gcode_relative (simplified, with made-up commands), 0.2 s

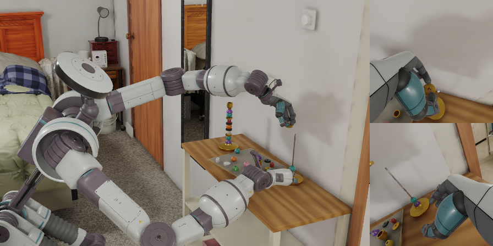R 940 -106 900, 14 85 -50, 99 -16 -1, 59, tips 22 19 153, 30 98 155, 6 98 154. L 1023 28 1075, 28 -43 -86, -67 -73 14, 14, tips 24 -34 133, 26 -81 135, 8 -54 84. Base. Camera 370 -1829 1787, 10 93 -34, 99 -10 0

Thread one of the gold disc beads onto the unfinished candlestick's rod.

T2 G91 G1 X15.7 Y-11.7 Z-8.9 A0.0 B0.0 C0.9 S10.3
